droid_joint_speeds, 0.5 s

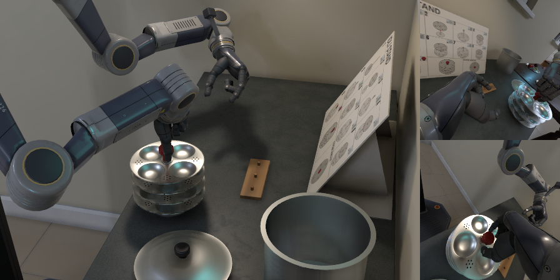R joints 19 52 -78 81 83 -74 -61, 394 49 154, 1 0 -100, -40 92 0, 24, tips 15 20 124, 15 74 125, 7 43 74, -10 40 66, -22 39 59. L joints 31 33 17 54 54 -108 -32, 471 285 162, -27 -82 -50, -95 31 0, 33, tips 15 -14 124, 15 -80 125, 7 -44 74, -10 -40 66, -21 -39 60. Torso joints 678. Base. Camera 719 -976 884, -18 81 -55, 98 20 -3

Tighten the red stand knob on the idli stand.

[-0.77, 0.40, 0.01, -0.90, 0.38, -0.88, -1.75, 0.75, 0.000, 0.000, 0.000, 0.000, 0.000, 0.000, 0.000, 0.000, 0.000, 0.000, 0.000, 0.000, 0.000, 0.000, 0.000, 0.00, 0.00, 0.00, 0.01, 0.00, 0.00, 0.01, 0.65, 0.000, 0.000, 0.000, 0.000, 0.000, 0.000, 0.000, 0.000, 0.000, 0.000, 0.000, 0.000, 0.000, 0.000, 0.000, -0.001, 0.000, 0.000, 0.000]
